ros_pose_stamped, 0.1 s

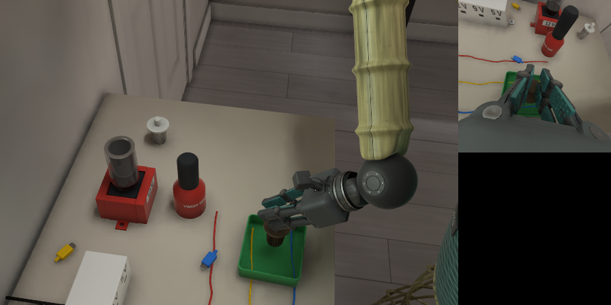R 497 75 914, 69 1 -72, 1 -100 0, 14. Camera 404 606 1663, 22 -63 -74, -93 -35 2
pose: {position: {x: 0.4974, y: 0.0748, z: 0.9140}, orientation: {x: -0.929, y: -0.007, z: -0.371, w: 0.002}}
gripper: {position: 0.0143}

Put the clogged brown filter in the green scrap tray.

pose: {position: {x: 0.4974, y: 0.0748, z: 0.8900}, orientation: {x: -0.928, y: -0.008, z: -0.371, w: 0.002}}
gripper: {position: 0.0000}
